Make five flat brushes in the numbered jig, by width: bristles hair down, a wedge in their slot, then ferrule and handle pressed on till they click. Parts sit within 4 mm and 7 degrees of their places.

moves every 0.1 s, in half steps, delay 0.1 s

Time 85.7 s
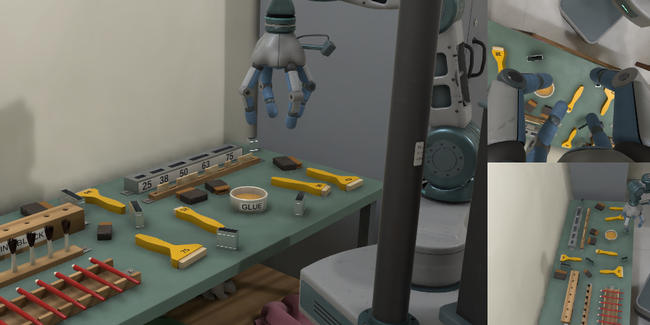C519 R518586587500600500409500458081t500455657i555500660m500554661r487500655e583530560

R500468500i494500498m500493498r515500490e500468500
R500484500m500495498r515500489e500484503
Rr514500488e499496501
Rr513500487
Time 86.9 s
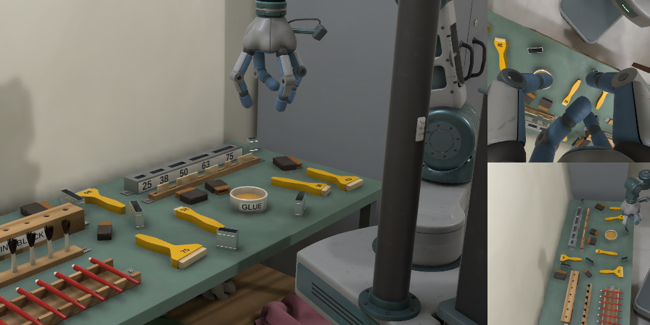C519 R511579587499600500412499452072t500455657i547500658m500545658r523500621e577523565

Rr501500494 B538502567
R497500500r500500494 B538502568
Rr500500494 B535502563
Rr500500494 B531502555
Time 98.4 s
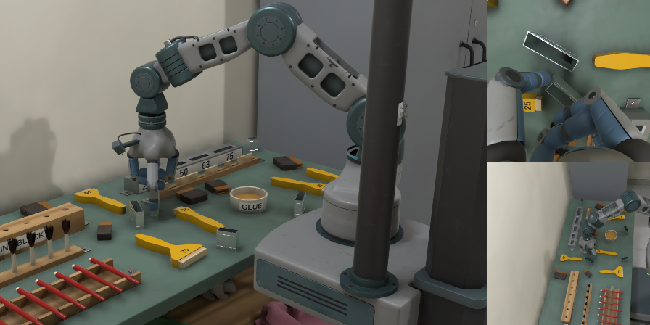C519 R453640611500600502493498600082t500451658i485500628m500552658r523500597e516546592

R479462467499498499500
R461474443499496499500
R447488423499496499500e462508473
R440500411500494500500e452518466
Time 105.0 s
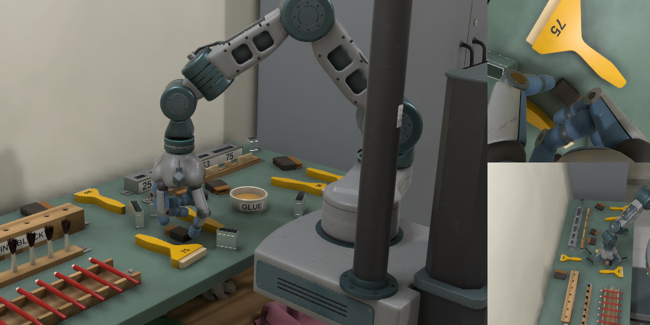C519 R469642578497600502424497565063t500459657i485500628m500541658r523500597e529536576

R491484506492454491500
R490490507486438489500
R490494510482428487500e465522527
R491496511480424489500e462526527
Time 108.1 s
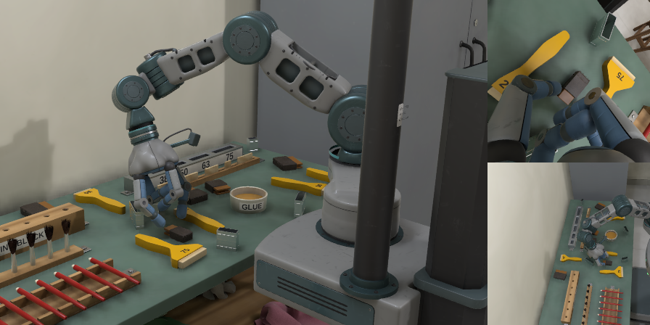C519 R464642582532591473434501425038t500472657i485500628m500528658r523500597e504552595

R501518501
R500510500
hold
hold
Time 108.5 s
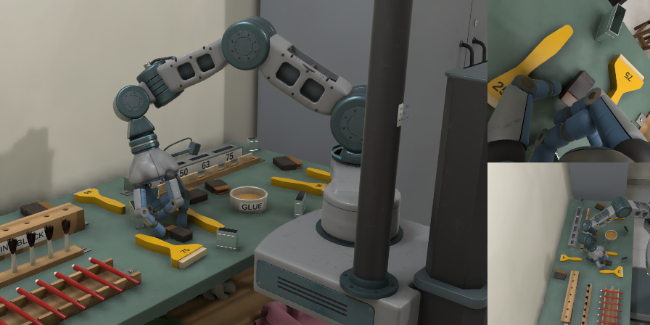C519 R464646582531591472433500426038t500472657i485500628m500528658r523500597e504554595

hold
Rt500508500m500492501
hold
Rm500492500
Rm500492499
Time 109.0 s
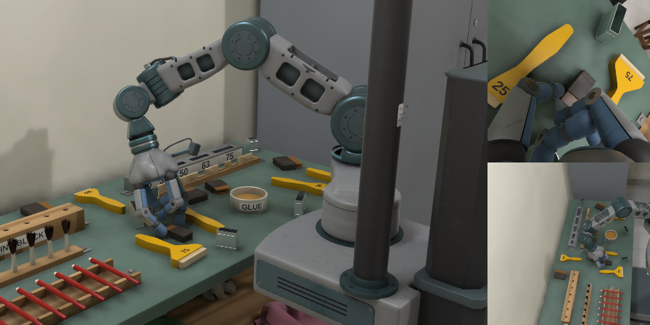C519 R464646582531591472433500426025t500478657i485500628m500522659r523500597e504554595

Rt500501500m500493499
Rt500503500m500489498
Rm500487496
Rt500506499m500486494
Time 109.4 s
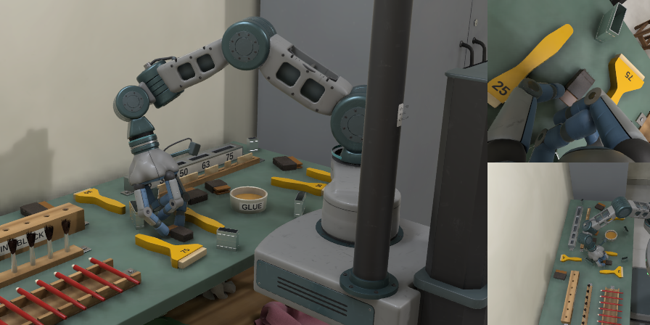C519 R464646582531591472433500426021t500478659i485500628m500518659r523500597e504554595

Rt500508497m500486493
Rt500510495m500489494
Rt500512493m500491495
hold
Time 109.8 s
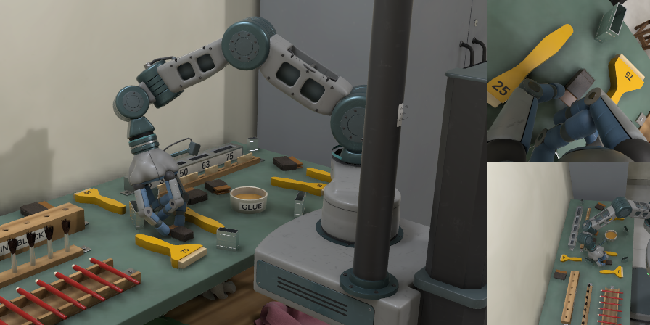C519 R464646582531591472433500426019t500479658i485500628m500517659r523500597e504554595

R500496500
R499480501501500501500
R497462506504500504500
R494442523514500514500
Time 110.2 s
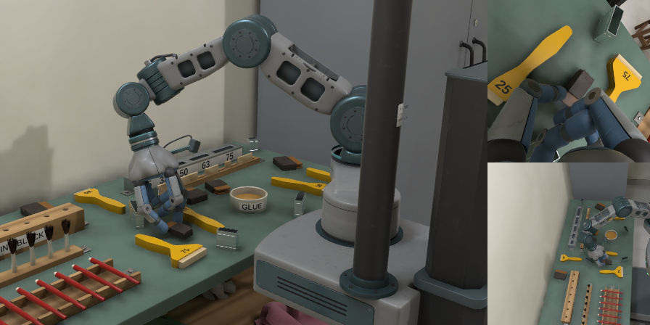C519 R464643582530591473433500426019t500482656i485500628m500520660r523500597e504553595

R490432544523500526500
R483436559531500540500
R478448569538500547500e596466444
R477456579546498553500e591454441
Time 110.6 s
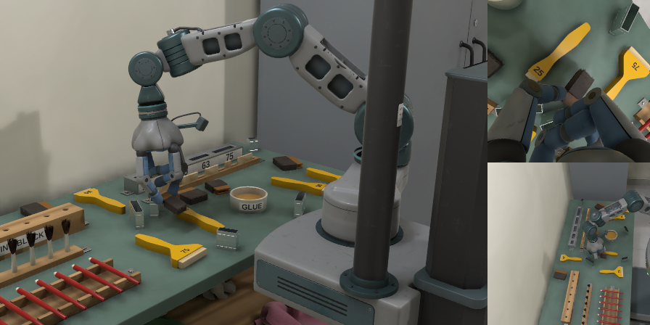C519 R460631593509599490433498426019t500482656i485500628m500520660r523500597e519547589

R474466593553498557500e585458447
R473474600556500560500e574466458
R471482602556500563500e555468476
R467490603556498563500e530478493
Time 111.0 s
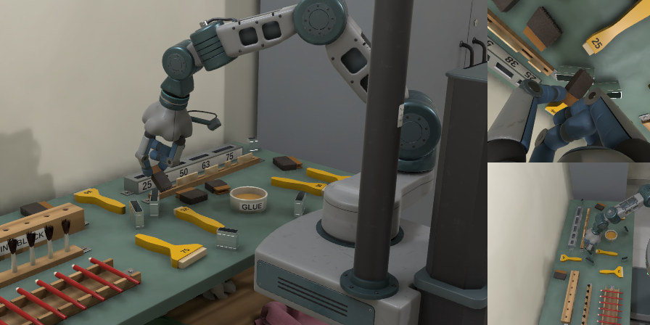C519 R453624613469591526434498425019t500482656i485500628m500520660r523500597e536538579

R467498606556500563500e501500504
R470508595549500555500e472528514
R471516579541500547500e457546520
R476522558531500534500
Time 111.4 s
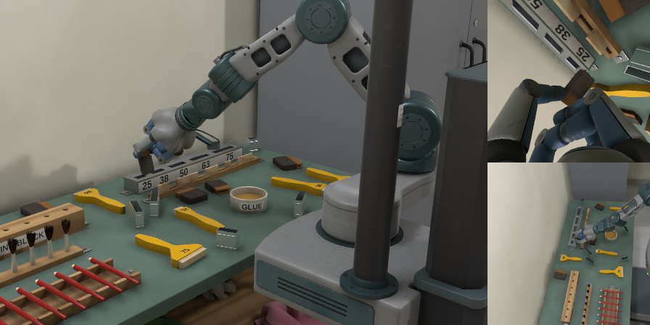C519 R446623635437557553435499424019t500482656i485500628m500520660r523500597e538538580

R484526538518500521500
R491518520510500510500
R496510507
hold
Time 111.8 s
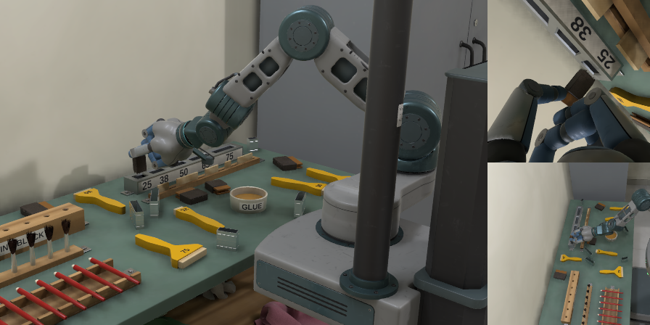C519 R442626643431541559435500424019t500482656i485500628m500520660r523500597e531547583

hold
hold
R501502501499496501500
R503504503497494503500
R506504506497494503500
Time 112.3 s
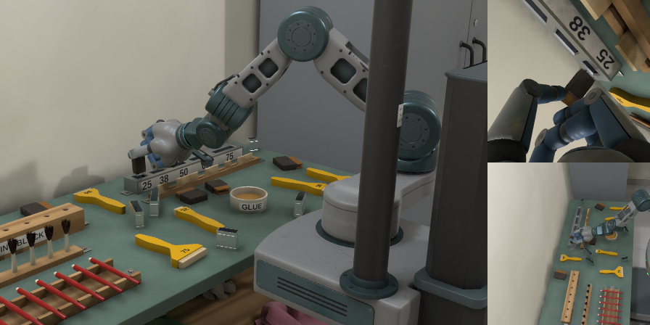C519 R442626642430541559436500423019t500482656i485500628m500520660r523500597e530547584

R503504506497492503500
R501506504
R501508501
R501510499500498500500
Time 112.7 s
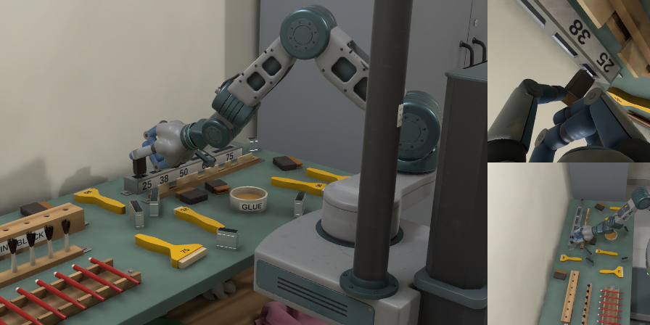C519 R443627643427540555439497421019t500482656i485500628m500520660r523500597e532547587

R500512500
R501512501
R500510500
R500510500
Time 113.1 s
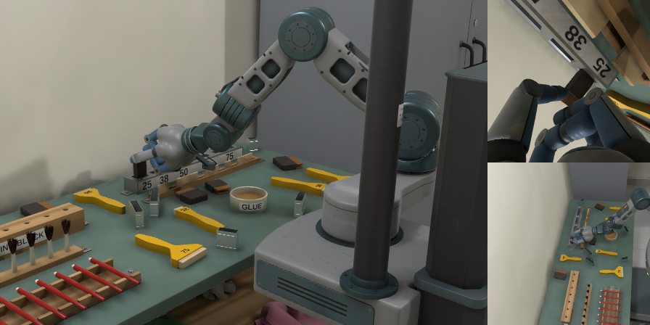C519 R443630643426540554440497420019t500482656i485500628m500520660r523500597e531548588

R500510500
R500510500
R500510500
R500510500
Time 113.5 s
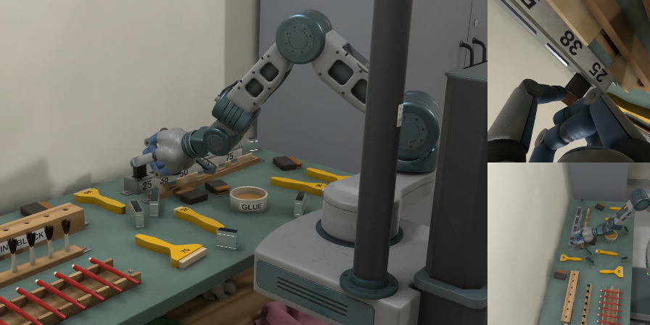C519 R443632643426540554440497420019t500482656i485500628m500520660r523500597e530549588

R500510500
R500510500
R500510500
R500508500
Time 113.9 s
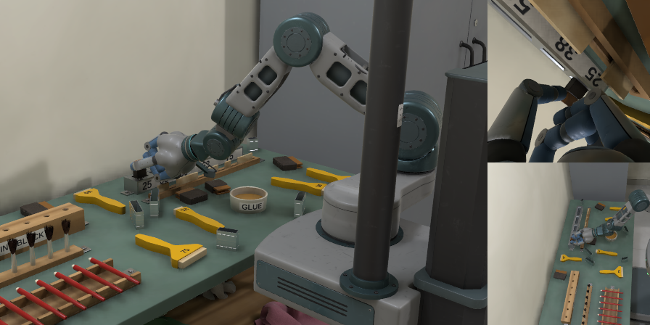C519 R443634643426540554440497420019t500482656i485500628m500520660r523500597e529551588

hold
hold
Rt500498500m500502500
Rt500496500m500504500
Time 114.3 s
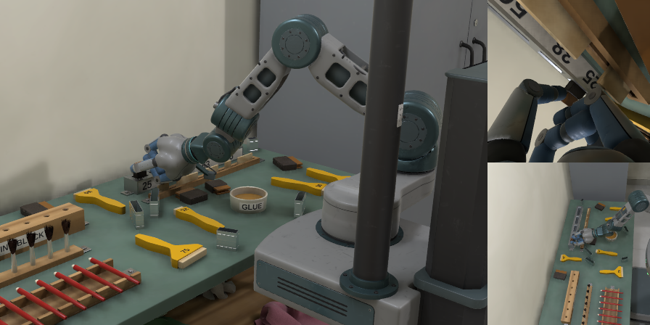C519 R443635643426540554440497420019t500482656i485500628m500520660r523500597e528551588

Rt500494500m500505500
Rm500504500
Rt500499500m500501499
Rt500501501
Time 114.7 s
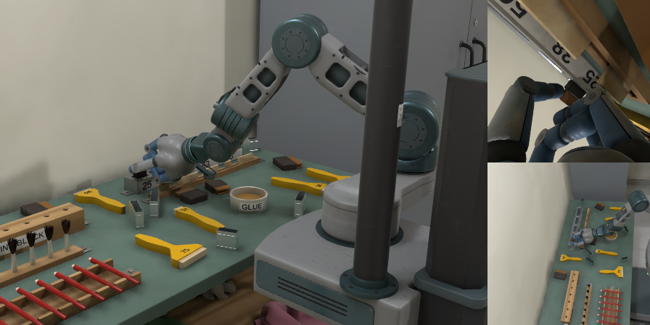C519 R443635643426540554440497420029t500477656i485500628m500525659r523500597e528551588

Rm500499498
hold
Rt500500501
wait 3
R507482493
R510462482499500499500
R492452463490500490500
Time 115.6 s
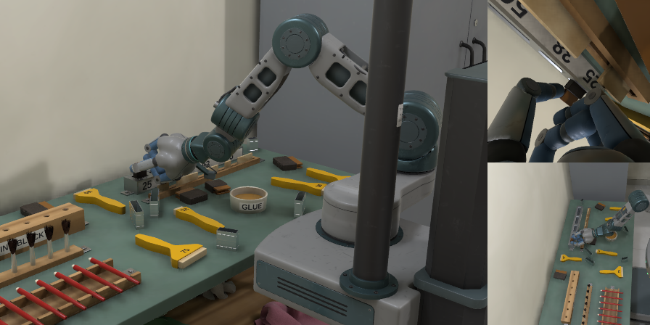C519 R443634643426540554440497420028t500477658i485500628m500524658r523500597e529550588

R462454447482502482500e514458469
R435464437476504473500
R420476433473506470500
R408490436472506466500
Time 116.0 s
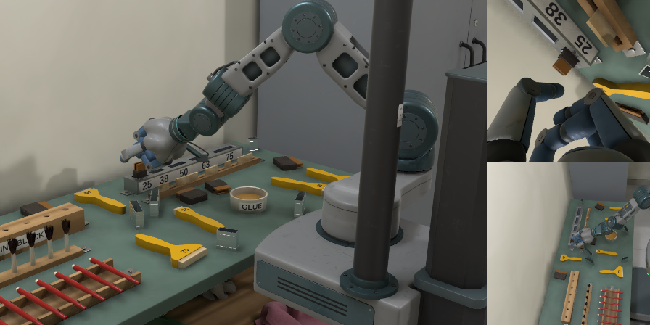C519 R437625633432554550438495421028t500477658i485500628m500524658r523500597e531542582

R407500437472506466500
R407506437472508466500
R407512440472508466500
R404520443475508466500e370552497
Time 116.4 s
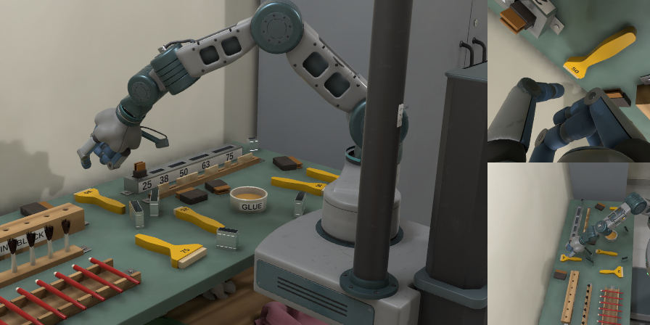C519 R418625619451578539433494426028t500478658i485500628m500524658r523500597e513544582

R407526443476508467500
R415534446478506472500
R425540456480506474500
R451540473489504483500
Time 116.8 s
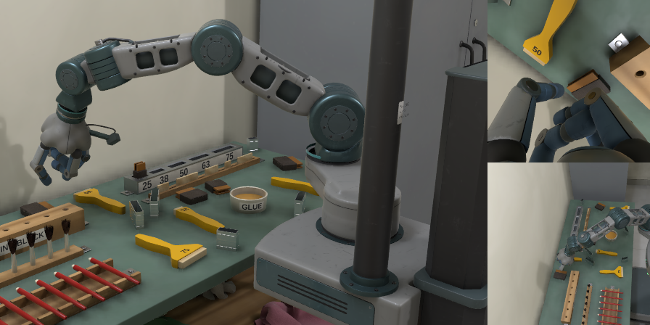C519 R399631606473593525428498431028t500478658i485500628m500524658r523500597e485555580

R473536484494502491500
R493518496
R497506500
hold
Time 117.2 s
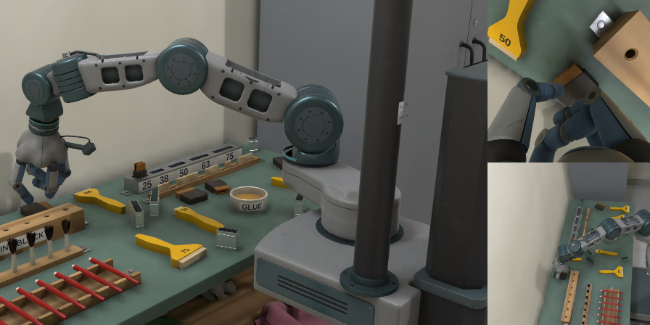C519 R392638602482597519426500432028t500478658i485500628m500524658r523500597e473563578

hold
Rt500487500m500508499
Rt500484500
Rt500483500m500508500
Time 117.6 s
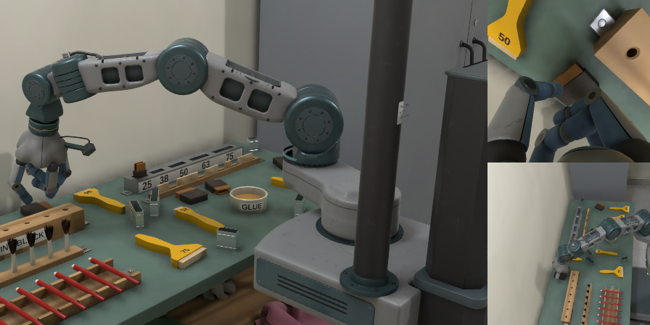C519 R392638602482596519427500432037t500471658i485500628m500527657r523500597e473563578

Rt500487500m500511501
Rm500511501
Rm500511500
Rm500508500
